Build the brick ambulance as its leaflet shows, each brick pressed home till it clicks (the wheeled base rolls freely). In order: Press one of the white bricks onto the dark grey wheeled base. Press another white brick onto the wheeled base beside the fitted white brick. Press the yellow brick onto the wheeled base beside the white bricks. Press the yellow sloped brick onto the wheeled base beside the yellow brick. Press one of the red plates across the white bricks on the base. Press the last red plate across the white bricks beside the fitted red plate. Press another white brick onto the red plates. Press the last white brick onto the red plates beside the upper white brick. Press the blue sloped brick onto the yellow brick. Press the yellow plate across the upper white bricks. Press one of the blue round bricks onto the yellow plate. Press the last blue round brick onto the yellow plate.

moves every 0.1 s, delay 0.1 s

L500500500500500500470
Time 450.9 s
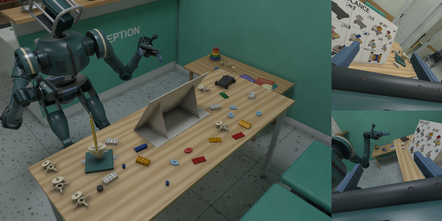C537 R391672534572507569569507428110e309723526 L481686625522508403411461477110e430745688

L496504491502501500500
L490510478504502500500
L484515467507504499500
L480519460511506499500
L479521457514507498500
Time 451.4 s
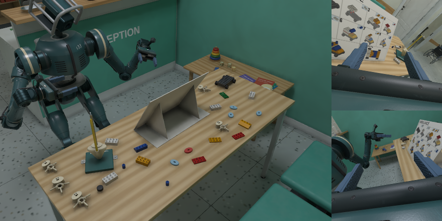C537 R391672534572507569569507428110e309723526 L474692611516518403409464478080e431745688

L478521456514507498500
L478521456514507498500e526488491
L478521457514507498500
L479522457514507498500
L479522457514507497500
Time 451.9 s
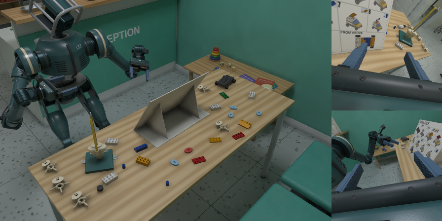C537 R391672534572507569569507428110e309723526 L462704586504543410405473482080e446737683

L479521457514507497500e526487462
L479521457514507497500e520490454
L479521457514507496500e515490450
L479520457514507496500e509490449
L479520457514508496500e504490447
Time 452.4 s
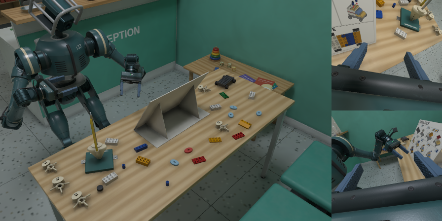C537 R391672534572507569569507428110e309723526 L451716562497566425402483489080e456731658

L479521458514508496500
L479521457514507496500
L479520457513507495500
L480520458513507495500
L481521459513507495500
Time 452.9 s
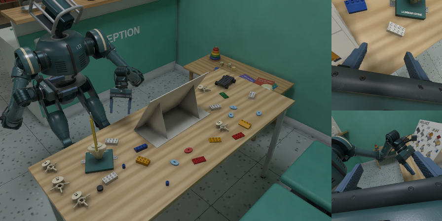C537 R391672534572507569569507428110e309723526 L439728539494583445400493501080e454724630

L482520462512507495500
L485519466511506495500
L489519473508504496500
L493520482505503498500e485496482
L497515490503502499500
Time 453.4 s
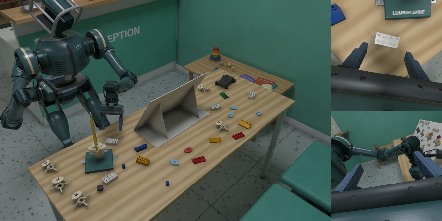C537 R391672534572507569569507428110e309723526 L432739523496592462400500510080e445716613

L499506496
L500500499
hold
hold
L500508497
L500521492
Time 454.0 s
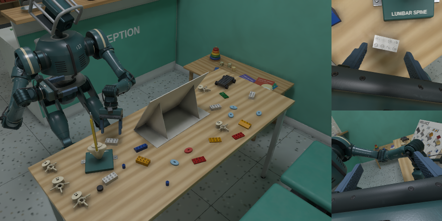C537 R391672534572507569569507428110e309723526 L432741521496593463401500511080e444717612

L500526491
L500522493
L500513495
hold
hold
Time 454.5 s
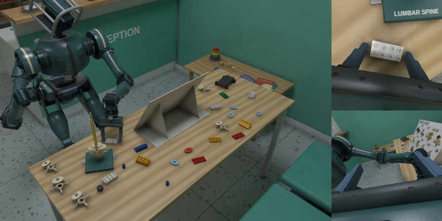C537 R391672534572507569569507428110e309723526 L432751518496593463401500511080e441718611

L500500500499500500460
L500500500499499500460
L500500500500499500460
L500500500500500500460
L500500500500500500490
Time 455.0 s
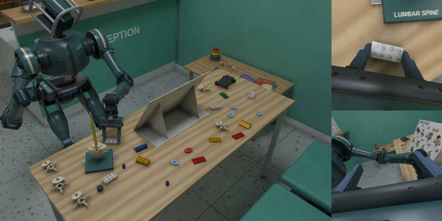C537 R391672534572507569569507428110e309723526 L432751518496592462400500510063e441719611

L500500500500500500490
L500500500500500500490
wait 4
R492498504498502502500 L500487502
R485497507496505503500 L499474506
R485498506494509505500 L496466514
R488499504493511508500 L495465523e509498507
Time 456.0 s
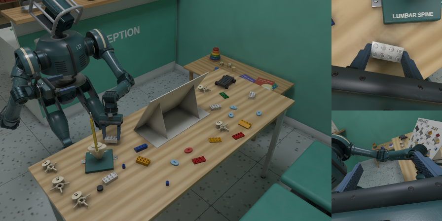C537 R386672536575512565565506424110e302722526 L431744520496592462400500510062e444716612

R489499503492512510500 L494465528e509500508
R489500503492513510500 L493467530e515494510
R489500502493513510500 L493469531e524484512
R488499502493512510500 L493469531e528475513
R487499503494512511500 L494473528e526473513
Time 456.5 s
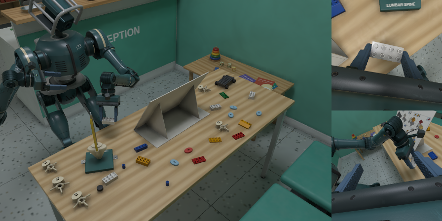C537 R380672538584535542543504410110e289711523 L428725536497592461400501510062e454711618

R487499503494512511500 L495477524e522474512
R488500503495512511500 L495481520e517477509
R488500503496512512500 L496485516e513481508
R488499502497511511500 L498491509e507489505
R489499502497509509500
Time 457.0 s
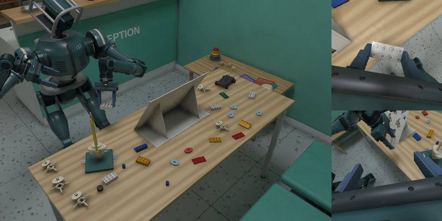C537 R373671539581556517520501402110e281697520 L425714547497592462400500510062e463700623

R488499504498507507500
R487498505499505505500
R491498503
R497499501
hold
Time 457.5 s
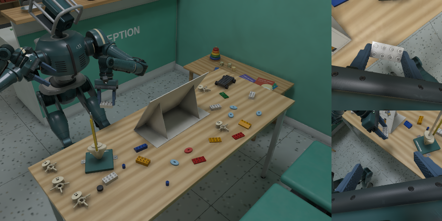C537 R368670541576564508510500400110e279692520 L425714547496592462400500510062e463700623

hold
hold
B502502503
B505506507
B509511512
B513515517
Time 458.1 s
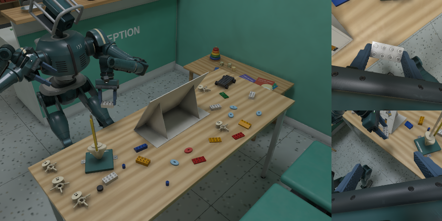C537 R371671541576564509512500401110e284692519 L429714548497592462400500508062e466700625

B517519522
B520523526
B522526530
B524529534
B527532537
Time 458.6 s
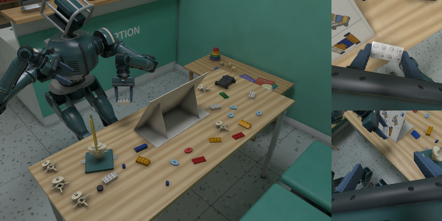C537 R397671544575564517522500402110e315692513 L453714557501592462400500499062e484700638

B529535539
B530536541
B531537543
B531538544
B531538544
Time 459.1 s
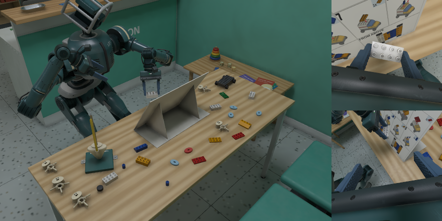C537 R436671554571564528537500407110e361692511 L490714575507592462402500483062e508700661

B531538543
B531537542
B529535540
B528533538
B525530535
